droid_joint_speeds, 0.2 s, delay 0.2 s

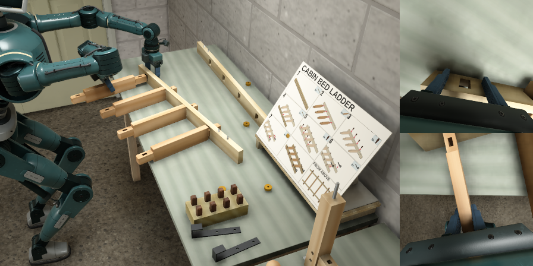R joints 100 17 -106 121 71 -75 94, 378 2 36, 33 8 -94, 24 -97 0, 23. L joints 90 7 -96 51 96 -87 -123, 581 51 31, -4 -1 -100, 23 -97 0, 75. Torso joints 269. Base. Camera 199 -1590 964, 28 75 -60, 94 -35 0

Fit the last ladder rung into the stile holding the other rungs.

[-0.02, -0.02, 0.01, -0.15, 0.03, 0.03, -0.13, 1.00, 0.00, 0.00, 0.00, 0.00, 0.00, 0.00, 0.00, 0.32, 0.000, 0.000, 0.000, 0.00]
